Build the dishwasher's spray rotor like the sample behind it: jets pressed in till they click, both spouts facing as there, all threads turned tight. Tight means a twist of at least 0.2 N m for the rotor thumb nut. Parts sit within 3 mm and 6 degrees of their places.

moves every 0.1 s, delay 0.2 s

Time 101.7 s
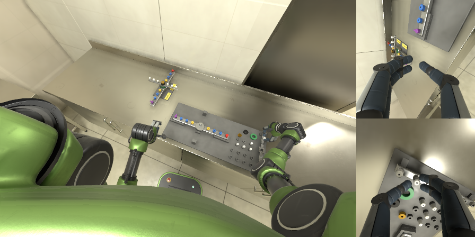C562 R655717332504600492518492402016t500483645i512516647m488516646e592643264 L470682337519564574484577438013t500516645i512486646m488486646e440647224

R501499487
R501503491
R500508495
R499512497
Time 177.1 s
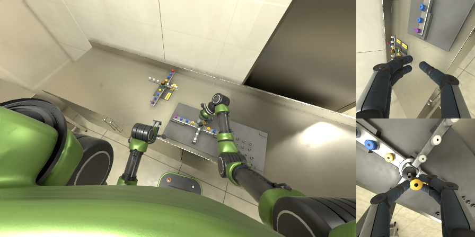C562 R546705354505600501594495533016t500482645i512515646m488516646e558646273 L470682336519564574484577438013t500516645i512486646m488486646e441647224

hold
hold
hold
hold
hold
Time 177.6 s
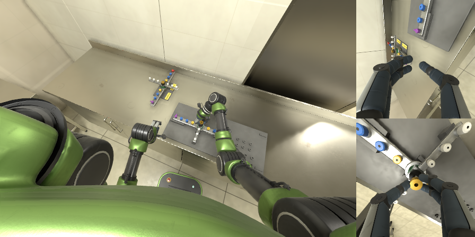C562 R542705355504600501592496539016t500482645i512515646m488516646e557645275 L470682336519564574484577438013t500516645i512486646m488486646e441647224

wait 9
R501501499500500499500
R501502499
R501503499
R501503499500500499500
R501503499
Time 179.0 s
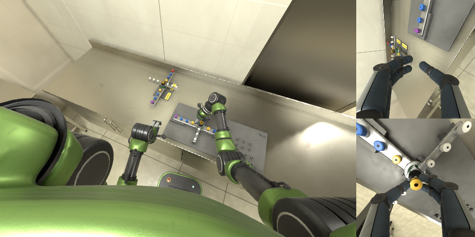C562 R542705355505600501592495539016t500482645i512515646m488516646e557645275 L470682336519564574484577438013t500516645i512486646m488486646e441647224

R500503499
R500503499
R500504499
R500504499
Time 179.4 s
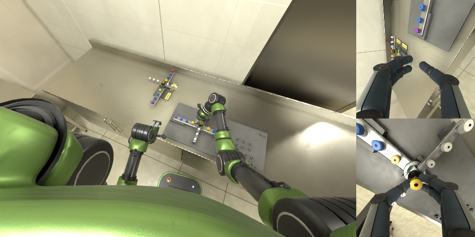C562 R542706355505600501592495539016t500482645i512515646m488516646e557645275 L470682336519564574484577438013t500516645i512486646m488486646e441647224

R500505499t500507498i500495499m500494498
Rt500506498i500497499m500495498
R501503499500502500500i500496499
R501501499500511500500
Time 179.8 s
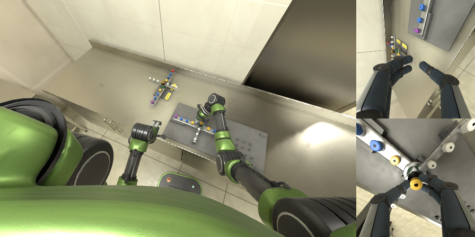C562 R542708355505600501592495539017t500482645i512515647m488516646e557645275 L470682336519564574484577438013t500516645i512486646m488486646e441647223

R501501499500522500500
R501500499501534500500
R501500499501542500500t500508497i500495498m500494498
R501500498501548501500t500509497i500494498m500493498
